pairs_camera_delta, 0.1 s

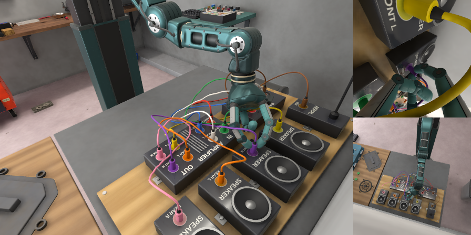R 184 62 491, 8 96 -26, -8 -25 -96, 20, tips 0 29 105, 11 7 151, -12 7 150. Base. Camera 436, -8 -79 -61

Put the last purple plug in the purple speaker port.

position x=-1 y=+5 z=+5 rotation rx=+0.7 ry=-0.2 rz=+0.2 grip=+12 thumb thumb_x=+0 thumb_y=+1 thumb_z=+1 index index_x=+8 index_y=+5 index_z=-1 middle middle_x=-8 middle_y=+5 middle_z=-1 | base forward=+0 left=+0 turn_left=+0.0
